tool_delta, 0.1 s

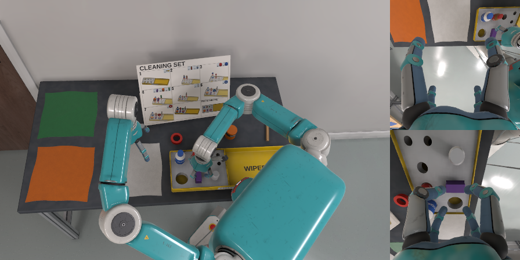R 118 1247 504, 1 100 0, -64 1 -77, 50, tips 0 -31 123, 31 0 123, 0 32 123, -32 0 123. L -132 945 463, 0 100 0, 66 0 75, 126, tips 0 73 123, 73 0 123, 0 -73 123, -73 0 123. Base. Camera 2167, 7 87 48, 100 -8 0

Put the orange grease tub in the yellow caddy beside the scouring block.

R501495499500500500502t500499500i501500500m500500500r500500500 L500500500500500500500
